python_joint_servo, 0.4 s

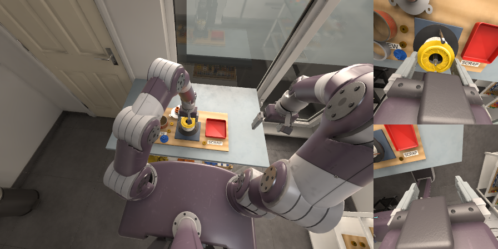R joints 21 -5 23 115 0 47 -21, 331 -295 363, 0 0 -100, 0 -100 0, 94. L joints -19 42 22 91 0 25 19, 452 53 150, 1 0 -100, 0 -100 0, 88. Torso joints 845. Base. Head 7 60. Camera 8 7 884, 49 6 -87, 12 -99 0
right.servo_j([0.374, -0.086, 0.398, 2.009, 0.000, 0.819, -0.374])
right.gripper.move(0.094)
left.servo_j([-0.335, 0.736, 0.382, 1.584, -0.005, 0.428, 0.336])
left.gripper.move(0.088)
torso.move(0.845)
base.move(0.000, 0.000, 0.000)
head.move(0.121, 1.052)

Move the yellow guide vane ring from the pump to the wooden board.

right.servo_j([0.373, -0.084, 0.398, 2.008, 0.000, 0.820, -0.373])
left.servo_j([-0.333, 0.737, 0.383, 1.584, 0.011, 0.423, 0.320])
left.gripper.move(0.048)
